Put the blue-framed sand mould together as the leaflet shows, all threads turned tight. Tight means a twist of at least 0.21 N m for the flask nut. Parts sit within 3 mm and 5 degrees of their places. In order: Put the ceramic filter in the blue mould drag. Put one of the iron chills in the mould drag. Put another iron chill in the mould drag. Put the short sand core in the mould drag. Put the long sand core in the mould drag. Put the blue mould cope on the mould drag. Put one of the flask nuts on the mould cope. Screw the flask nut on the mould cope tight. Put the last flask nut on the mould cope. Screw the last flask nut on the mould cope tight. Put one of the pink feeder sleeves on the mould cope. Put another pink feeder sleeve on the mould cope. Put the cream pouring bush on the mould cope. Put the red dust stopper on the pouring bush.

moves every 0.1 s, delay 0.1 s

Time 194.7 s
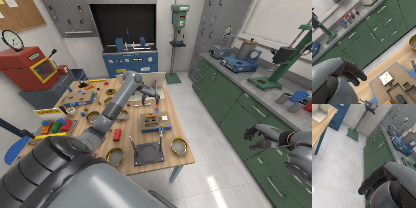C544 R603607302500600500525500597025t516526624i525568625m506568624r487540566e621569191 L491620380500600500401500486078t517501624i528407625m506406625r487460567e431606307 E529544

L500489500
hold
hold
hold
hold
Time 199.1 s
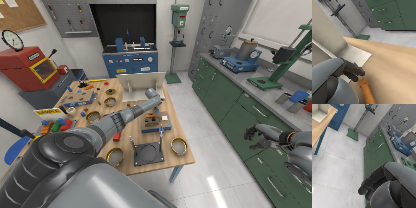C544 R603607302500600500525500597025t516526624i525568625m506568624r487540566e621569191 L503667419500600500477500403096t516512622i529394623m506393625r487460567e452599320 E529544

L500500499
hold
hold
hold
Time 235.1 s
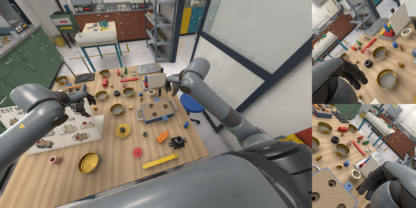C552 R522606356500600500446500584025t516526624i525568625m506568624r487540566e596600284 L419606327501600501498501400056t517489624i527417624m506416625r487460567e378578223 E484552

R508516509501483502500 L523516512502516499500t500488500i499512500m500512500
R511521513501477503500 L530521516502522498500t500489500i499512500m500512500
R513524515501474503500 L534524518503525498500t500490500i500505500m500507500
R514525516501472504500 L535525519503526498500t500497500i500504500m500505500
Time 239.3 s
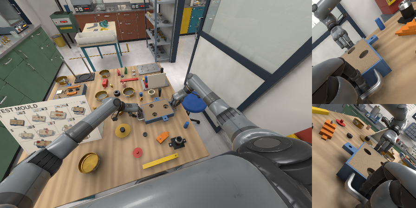C552 R539662375486599496406485469009t517535624i525561625m506561625r487540566e579596304 L467661351515599505406516470011t517466623i525438625m506438625r487460567e406597263 E484552

Rt500505500 Lt500496500
Rt500505500 Lt500496500
Rt500502500 Lt500496500
Rt502512495i499492497m500493497r500500499 Lt501495498i500504499m500504498
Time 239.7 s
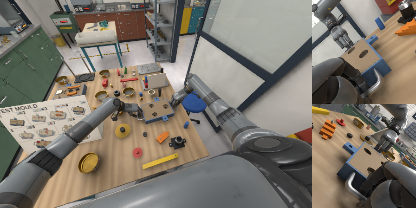C552 R539662375486599496406485469006t517539624i525562625m506562625r487540566e579596304 L467661351515599505406516470008t517462624i525437625m506438625r487460567e406597263 E484552

Rt504525488i499485495m500486494r500500497 Lt502482492i499511496m500511495r500500497
Rt505533481i498480492m500482491 Lt504471485i499517493m500517492
R500492500t505531482r500500497 L500493500t505468482i499518492m500518491r500500497
R499480500r500500497 L500481500t505470483i499517493r500500497
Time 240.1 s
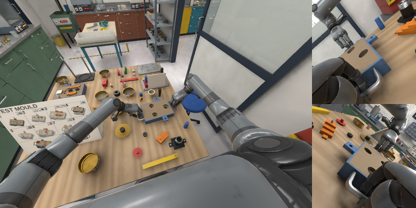C552 R539662375486599495406485469000t517543622i525559624m506559624r487540564e579596304 L467662350515599505406515470002t516458622i525440624m506440624r487460565e406598262 E484552

R499467500t505529484 L500467500r500500497
R500458498r500500497 L500458498r500500497
R501452495 L500452496r500500497
R500452496r500501497 L500451497
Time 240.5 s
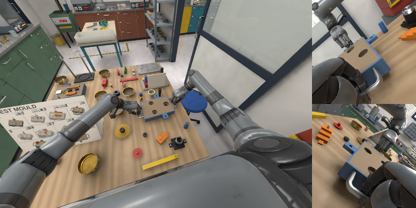C552 R539651374486599495406485469000t516543622i525559624m506559624r487540560e584594301 L467651350515599504406515470000t516457622i525440624m506441624r487460561e401594261 E484552

R500455498 L500455498r500499497
R500458498 L500458498
R500461498r500501498 L500461498
R500464497 L500464497t506471484r500499499
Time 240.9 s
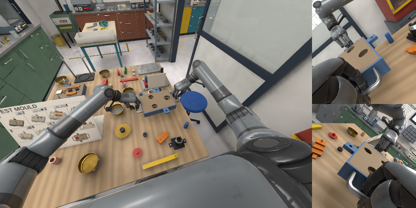C552 R539634374486599496406486469000t516543622i525559624m506559624r487541558e588591301 L467633350514599505406515469000t516457622i525440624m506441624r487459558e397589262 E484552

R500473496 L500474496
R500485497 L500485497
Le499496502
R500495498 L500495498
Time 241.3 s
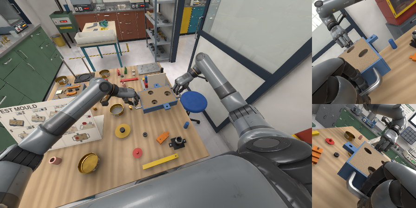C552 R539627375486599496406485469000t516543622i525559624m506558624r486542556e589589302 L467626350514599505406515470000t516457622i525440624m506441624r487458557e396587263 E484552

hold
R500489497 L500489496
R500480496 L500480496
R500468496 L500469497
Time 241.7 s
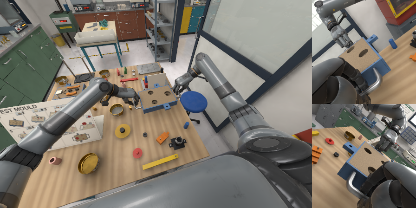C552 R539626375486599495406485469000t516543622i525559624m506559624r486542556e589589302 L467625350515599504406515470000t516458622i525440624m506441624r487458557e396586263 E484552

R500460496 L500460497
R500454497 L500454496
R500453496500499500500 L500453496
R500453496 L500453496
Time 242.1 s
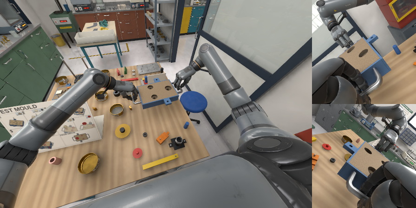C552 R539611375486599496406485469000t516543622i525559624m506558624r486542556e591584304 L467610350514599505406515470000t516458622i525440624m506441624r487458557e394581265 E484552

R500453497e507478508 L500453497
R500453497e510474507 L500453497e497481509
R500453496e507476507 L500453497e498480509
R500458496e506476506 L500457496e500483508
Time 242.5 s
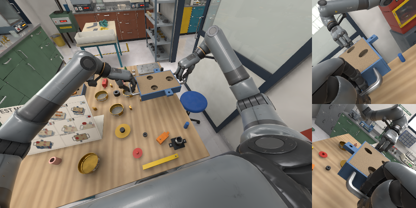C552 R539595375486599495406486469000t516543622i525559624m506558624r486542556e593577307 L467594350514599505406515470000t516458622i525441624m506441624r487458557e393575268 E484552

R500466496e505479504 L500465496e500486506
R500476496e503487503 L500477496e500490504
R500486497e501495501 L500487497e500495502
R500493497e500499500 Le501499501
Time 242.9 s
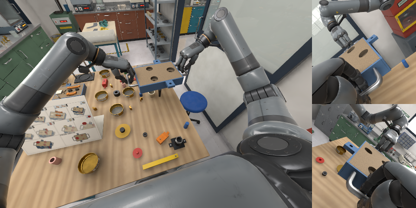C552 R539582375486599495406485469000t516543622i525559624m506558624r486542556e595568310 L467581350514599505406515470000t516458622i525441624m506442624r487458557e393569271 E484552

Re499500500
hold
hold
B500500501
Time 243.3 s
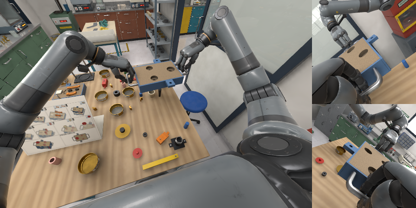C552 R539582375486599495406485469000t516543622i525559624m506558624r486542556e594569309 L467581350514599505406515470000t516458622i525441624m506442624r487458557e393570271 E484552

B500500505
B500500512
B500500520
B500500527
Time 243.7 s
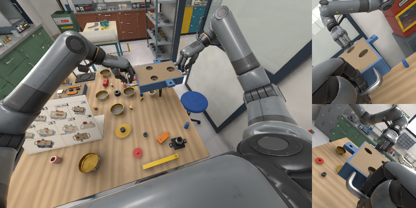C552 R539582375486599495406485469000t516543622i525559624m506558624r486542556e594569309 L467581350514599505406515470000t516458622i525441624m506442624r487458557e393570271 E484552

R496493496 L497494496 B500500532
Rt506529485i498481492r500501500 B500500537
B500500542
L499494496 B500500547
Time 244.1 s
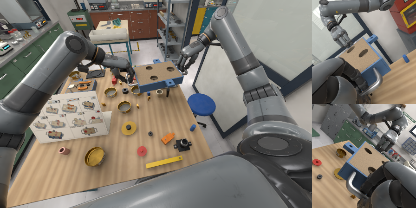C552 R539582375486599495406485469000t517543622i525558624m506558624r486543556e593569311 L467581350514599505406515470000t516458622i525441624m506442624r487458557e392570269 E484552

B500500552
B500500557
B500500563
R498493496 B500500567
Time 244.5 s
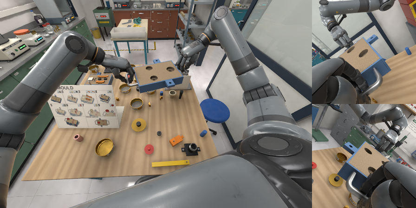C552 R539582375486599495406485469000t517542622i525558624m506558624r486543556e591569312 L466581350514599505406515470000t516458622i525441624m506441624r487458557e391570268 E484552

B500500571
B500500574
B500500577
B500500580
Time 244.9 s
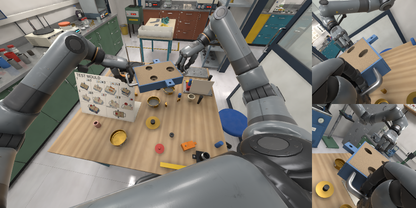C552 R538582375486599495406485469000t517542622i525558624m506558624r486543556e591569312 L466582350514599505406515469000t516458622i525441624m506442624r487458557e392570267 E484552

L499493495 B500500582
B500500584
R499493496501499500500 L499494495 B500500585
B500500586
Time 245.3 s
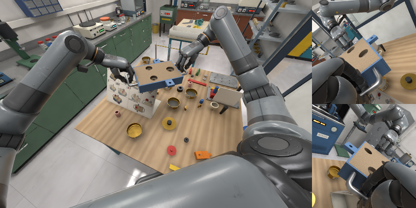C552 R538582375486599495406485469000t517542622i525558624m506558624r486543556e594569309 L466581350514599505406515470000t516458622i525441624m506442624r487458557e393570271 E484552

B499500586
B499500586
B500500586
B501500585
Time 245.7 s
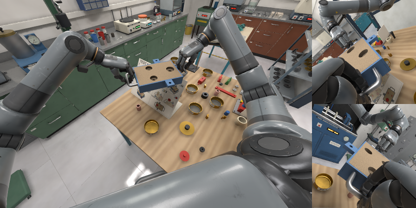C552 R538582375486599495406485468000t517542622i525558624m506558624r486543556e591569313 L466582350514599505406515469000t516458622i525441624m506442624r487458557e391570267 E484552

B500500583
R500494496 B500500580
B500500578
B500500575
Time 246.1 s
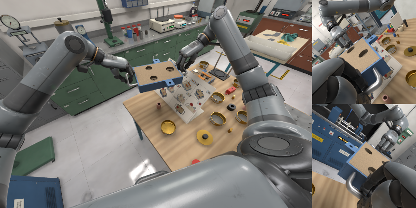C552 R538582375486599495406486468000t517542622i525558624m506558624r486543556e591569312 L466582350514599505406515469000t516458622i525441624m506442624r487458557e392570267 E484552

B500500572
R501493495 B500500568
B500500564
B500500559
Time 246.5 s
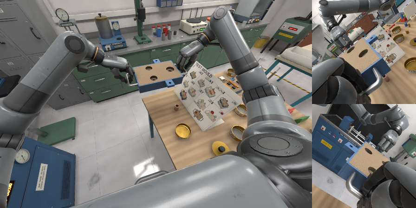C552 R538582375486599495406486468000t517542622i525558624m506558624r486543556e594569310 L466582350514599505406515469000t516458622i525441624m506442624r487458557e393570271 E484552

Lt505471485r500499499 B500500554
L502493496 B500500549
R502493496 B500500544
B500500538
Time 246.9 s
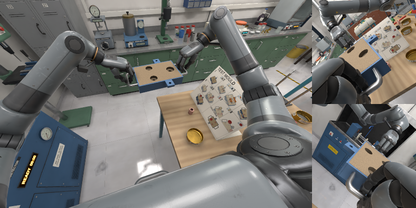C552 R538582375486599495406486468000t517542622i525558624m506558624r486543556e594569310 L466582350514599505406515469000t516458622i525441624m506442624r486457556e393570271 E484552

B500500532
B500500526
R502494496 L501494496 B500500521
B500500514
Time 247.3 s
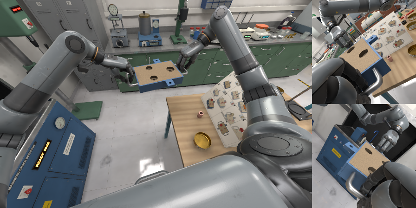C552 R539582375486599495406486468000t517542622i525558624m506558624r486543556e593569310 L467581350514599505406515469000t516458622i525441624m506442624r486457556e393570270 E484552

R502493495 L502494496 B500500508
hold
R502494496500501501500 B500500501
B500500502
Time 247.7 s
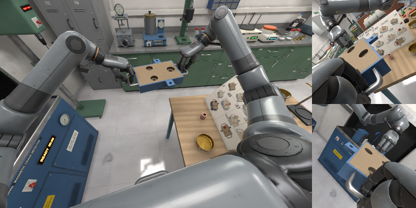C552 R539582375486599495406486468000t517542622i525558624m506558624r486543556e594569309 L467582350514599505406515469000t516458622i525441624m506442624r486457556e393570271 E484552

B500500504
B500500507
B500500509
B500500510
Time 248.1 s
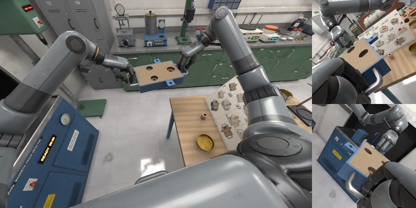C552 R539582375486599495406485469000t517542622i525558624m506558624r486543556e594569310 L467581350514599505406515469000t516458622i525441624m506442624r486457556e393570271 E484552

B500500510
B500500511
B500500512
B500500513
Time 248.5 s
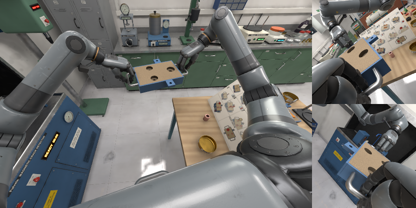C552 R539582375486599495406485469000t517542622i525558624m506558624r486543556e594569309 L467581350514599505406515469000t516458622i525441624m506442624r486457556e393570271 E484552

L499494496 B500500514
B500500515
B500500516
B500500517
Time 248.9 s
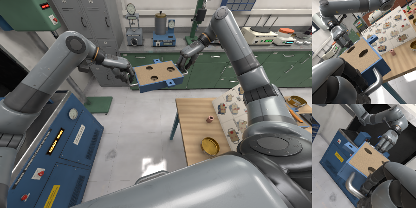C552 R539582375486599495406485469000t517542622i525558624m506558624r486543556e594569310 L467582350514599505406515470000t516458622i525441624m506442624r486457556e393570270 E484552

B500500518
B500500518
B500500517
B500500517
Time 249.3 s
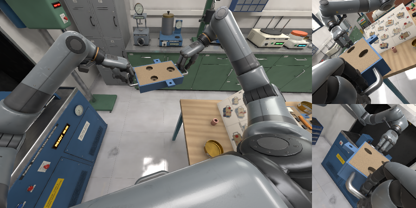C552 R539582375486599495406485469000t517542622i525558624m506558624r486543556e594569309 L467582350514599505406515469000t516458622i525441624m506442624r486457556e393570271 E484552

B500501517
B500501518
B500501517
B500501517
